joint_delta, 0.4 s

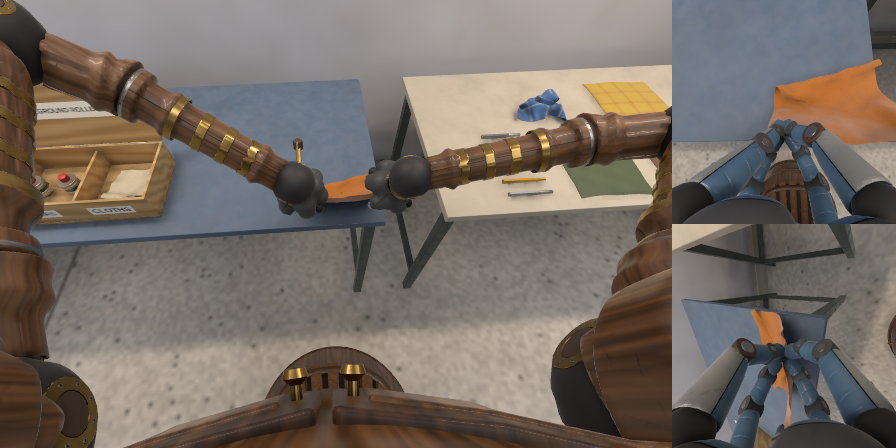R joints 50 87 -117 134 36 -75 -37, 603 -171 128, 53 0 -85, -59 71 -37, 3, tips 0 -11 176, 12 2 176, 1 11 175, -10 -2 175. L joints 23 101 -125 128 -137 69 75, 604 50 127, 53 0 -85, 59 -72 37, 5, tips 0 8 181, 8 -2 183, -3 -16 179, -14 -1 178. Torso joints 365. Base. Camera 105 -6 794, 51 -3 -86, -7 -100 0

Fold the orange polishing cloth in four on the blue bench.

R501556570471637528439497t500513492i480498487m499482488r519501488 L515558554469626448417495t500477485i465502478m503527483r525500484 B500500500
